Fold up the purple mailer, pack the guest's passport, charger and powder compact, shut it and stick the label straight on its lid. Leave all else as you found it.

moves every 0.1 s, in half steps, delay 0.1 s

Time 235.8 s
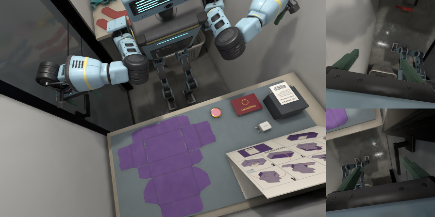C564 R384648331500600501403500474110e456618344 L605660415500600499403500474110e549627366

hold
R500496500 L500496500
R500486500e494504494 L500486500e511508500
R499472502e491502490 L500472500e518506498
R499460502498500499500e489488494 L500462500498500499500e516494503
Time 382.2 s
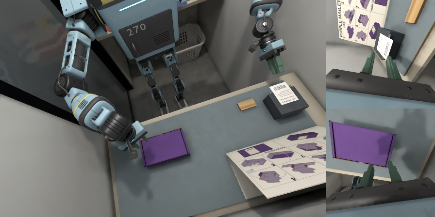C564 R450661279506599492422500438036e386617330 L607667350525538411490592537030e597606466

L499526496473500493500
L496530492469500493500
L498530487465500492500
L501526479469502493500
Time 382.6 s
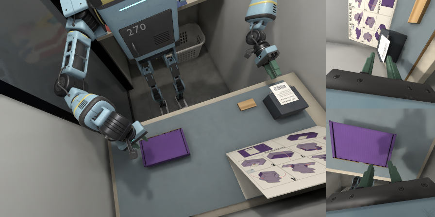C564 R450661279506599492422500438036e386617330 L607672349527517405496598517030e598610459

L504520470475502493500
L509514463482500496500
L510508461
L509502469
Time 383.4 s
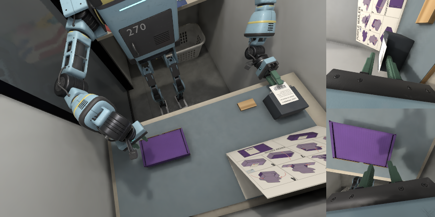C564 R450661279506599492422500438036e386617330 L609676339527500404500600500030e597620444

L500500500500500500470
hold
L500500500
hold
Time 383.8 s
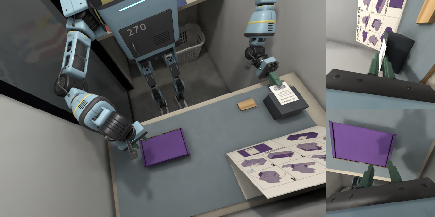C564 R450661279506599492422500438036e386617330 L609676339527500404500600500003e597620444

hold
hold
hold
L497488508
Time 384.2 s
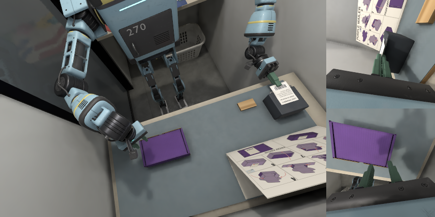C564 R450661279506599492422500438036e386617330 L609676339527500404500600500000e597620444

L496476518
L493462527
L485452531502500501500
L470446532504500501500
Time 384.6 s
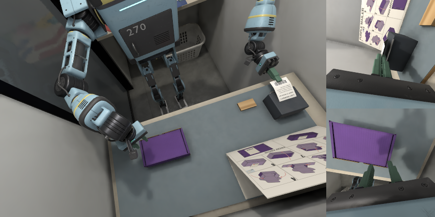C564 R450661279506599492422500438036e386617330 L607669344527501404499600501000e598615452

L451444529506500500500
L437446527508500501500
L427448521508502503500
L418458511509502503500
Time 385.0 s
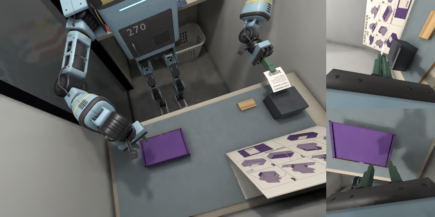C564 R450661279506599492422500438036e386617330 L594657350527507404498600507000e597609463

L412470503512500502500
L408478495512500502500
L413482493512500502500e505500463
L444490495508500503500
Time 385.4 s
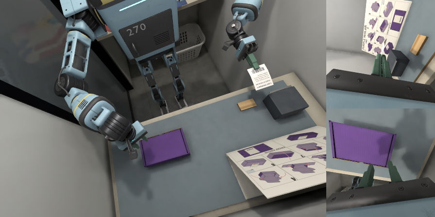C564 R450661279506599492422500438036e386617330 L577652350527515405496599514000e598609462

hold
hold
L503500499500502500500
hold
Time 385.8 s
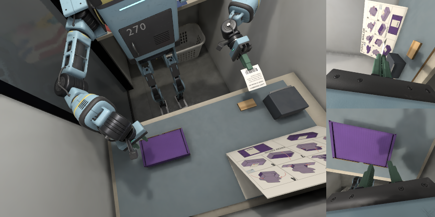C564 R450661279506599492422500438036e386617330 L572652349526517405495598517000e598609458

hold
hold
hold
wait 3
R495500490500506500500 L464500470506500502500
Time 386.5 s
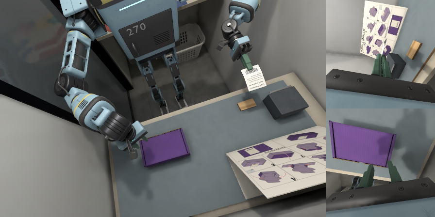C564 R450661279506599492422500438036e386617330 L573651349526517405495599517000e598609458

R490502481500512500500 L427500442510500501500
R487502476500514500500 L410502430512500502500
R486502474500514500500 L410504432512500502500e482512372
R487500476500516500500 L411500434512502502500e473506374
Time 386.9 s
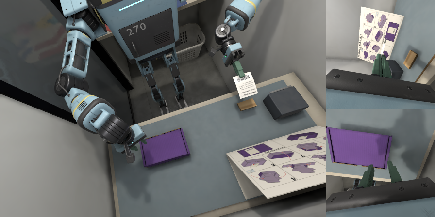C564 R448661275506599491417500444036e388616330 L558652337526524406494597523000e596612434

R488500479500516500500 L411500434512502502500e463504378
R487504478500514500500 L413504435513500505500e454506384
R487498476498514499500 L412498432511500504500e445502391
R487504478500514500500 L412504432512500502500e438502399
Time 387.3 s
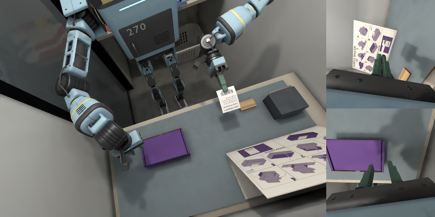C564 R445661270505599491411500454036e389615330 L539652323524533409491594532000e587613409

R487502476500514500500 L412500432512502502500e434500406
R487502476500514500500 L413500435513502505500e429498413
R488506479500514500500 L413504435513500505500e424500420
R489496477500514500500 L413498435511500504500e419498429
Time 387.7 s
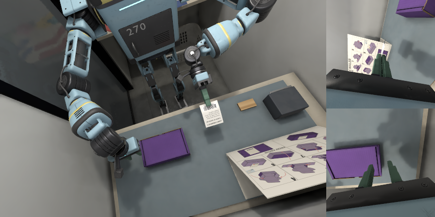C564 R443662265504599491407500463036e391615330 L522652310523541412490591540000e576613394

R489498477500514500500 L413500435512502502500e415496436
R492504480500514500500 L413502435512502502500e413498441
R498506487500510500500 L413502435511502504500e407498446
R507508492500506500500 L411500434511502504500e402498453
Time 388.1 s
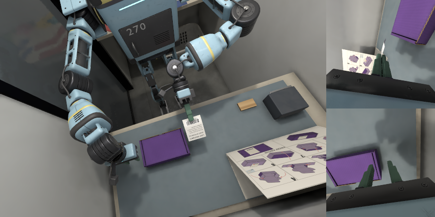C564 R441662261503599490404500473036e395613329 L503652295522549416488587548000e557613379

R518508498 L410502436510500501500e398498459
R523510500 L409508446508500503500e392504468
R523512502 L407518456506502502500e393510479
R523510502 L403524468e390514486
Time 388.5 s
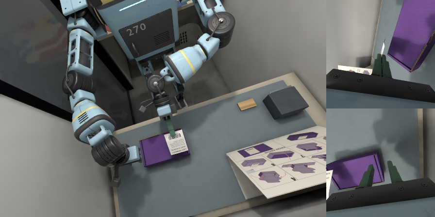C564 R444664260503600490403500476036e400613329 L484653281521556420486583555000e535613370

R520512503 L407532480
R515508501 L439524491500500500500
hold
hold
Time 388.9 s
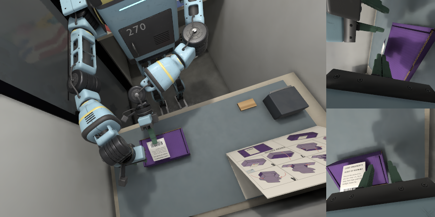C564 R448666260503599490403500476036e404613330 L465658276520558421486582556000e513616368

hold
hold
hold
hold
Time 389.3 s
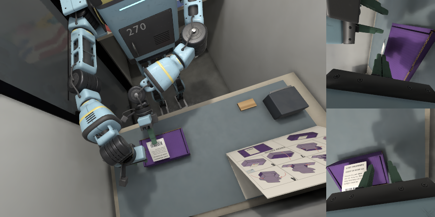C564 R448666260503599490403500475036e404613330 L466659276520557421486582556000e514616368

L501502498
hold
L498500499
hold
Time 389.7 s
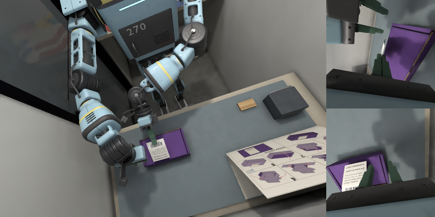C564 R448666260503599490403500475036e404613330 L466659276520557421486582556000e514616368

hold
R513504505 L498516506
R530508511 L494530511
R544512514 L493536513
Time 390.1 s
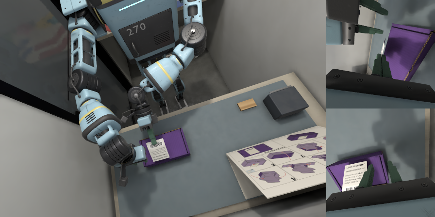C564 R449666260503599490403500476036e405613330 L465660276520557421486582556000e513617368

R550512514 L497530509
R556516516 L497532514
R557518518 L498534518
R549522517 L498532516
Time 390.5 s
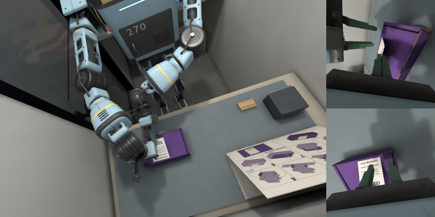C564 R459669263503599490403500475036e413614331 L464667279520557421486582556000e513621369

R534526512 L498528512
R517530506 L497522509
R504532501 L496516505
R500530500
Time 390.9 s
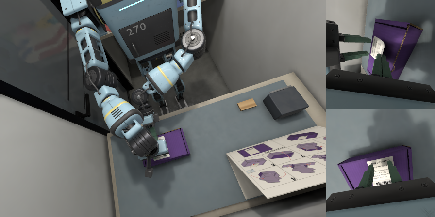C564 R467676266503599490403500475036e420617334 L464674282520557421486582556000e513625370

R500524500
R500514500
R500514500 L500500500500500500514
L500496500
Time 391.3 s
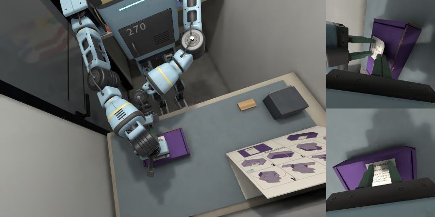C564 R467679266503599490403500475036e422617335 L464674282520557420486582555000e513625370

R500512500500500500500 L500492500
L501490498
L501494498
L500492506e506488496
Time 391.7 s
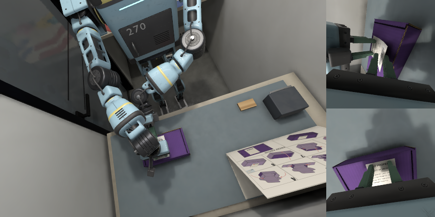C564 R467679266502599489403499475036e422618335 L463673282520557421486582556014e513625370

L500486517
L510486527
R500510500 L524492534
R499498502 L550492533506500502500
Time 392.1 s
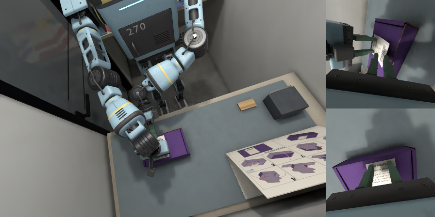C564 R467679266502599489403499475036e422617335 L465671287520557421486582556014e520623370

R497486508 L571490527514500503507
R494484523 L575486522518500504500
R490488541e424518488 L567486520518500504500
R487506542e439518493 L565486519520500505510
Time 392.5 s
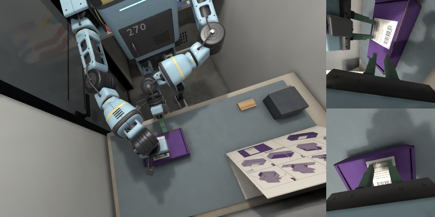C564 R467677268503599489403500475036e415619333 L477669293519564425484577562021e533621371

R492516523e471514498 L572482519524500504500
R499522508 L580480520526500505509
R501520503 L582482521525498507500e565470521
R502512501 L560484515520500505500
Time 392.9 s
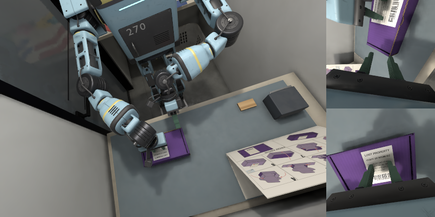C564 R465679274503599490403500475036e407623332 L495664298516577439481563575040e551614376

L527492507512500502500
R501504503
R501490504
R497484520 L501500498
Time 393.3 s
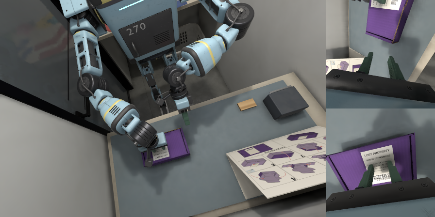C564 R465679274502599490403500475036e406623332 L500663300514582445480557580040e554613377

R492484542
R488500547
R491518526
R497522508
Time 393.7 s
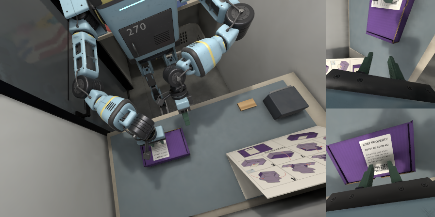C564 R463677281503599489403500475036e399625332 L500663300514582445480557579040e554613377

R502518501
R502512501
hold
R498492499
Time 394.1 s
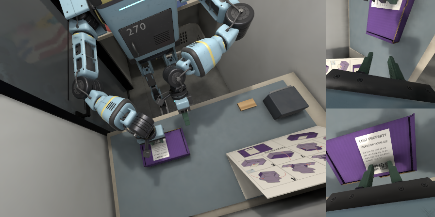C564 R463680282503599489403500476036e398626333 L500663300514582445480557579040e553613377

R492454497
R476424491
R453422488e461460490
R436434484
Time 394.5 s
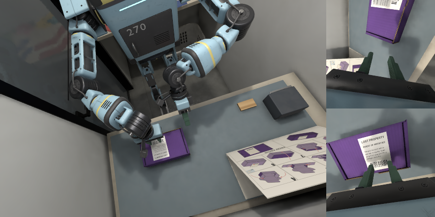C564 R459669281503599489403500475036e393620331 L501663299514582444480557579040e554613377

R428438481
R442454484
R473478493
hold
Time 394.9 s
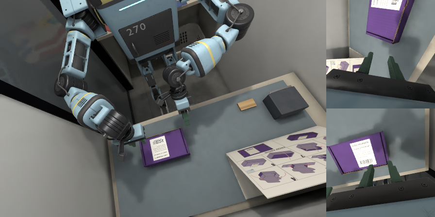C564 R447658278503599490403500476036e385616331 L500663299514582445480557579040e553613377

R502502501
hold
hold
hold
